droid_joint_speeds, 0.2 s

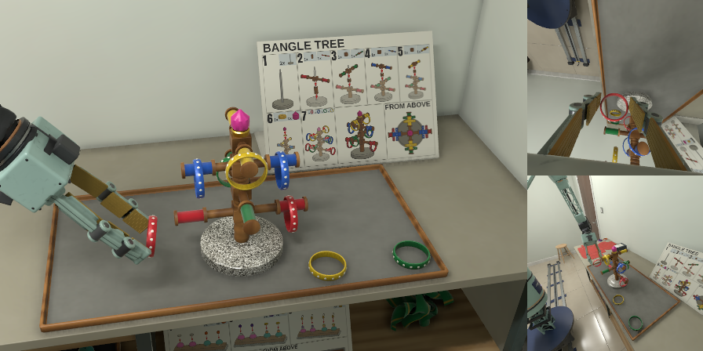R joints -7 41 124 -62 47 -23, 629 -145 940, -7 -66 -75, 100 -7 -3, 71. Torso joints 144. Camera -222 -197 1642, 80 -16 -57, -19 -98 1

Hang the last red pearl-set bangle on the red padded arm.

[-0.13, 0.44, -0.34, -0.41, 0.44, 0.33, 0.65, 0.000]
